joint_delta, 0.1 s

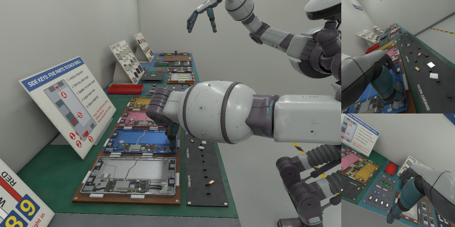R joints 141 75 -65 111 86 -95 35, 647 -418 361, 0 0 -100, 100 0 0, 119, tips 21 -14 152, 30 130 154, 6 130 155. L joints 130 58 -102 90 134 -57 -64, 762 242 8, -3 -16 -99, -15 98 -15, 22, tips 24 -29 132, 25 -89 136, 9 -54 93. Torso joints 274. Base. Camera 694 969 444, 9 -91 -41, -100 -10 -1

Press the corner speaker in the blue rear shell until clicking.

R500498499499499500500500 L490499501496501503492502t500502501i500500500m500500500 B500500500
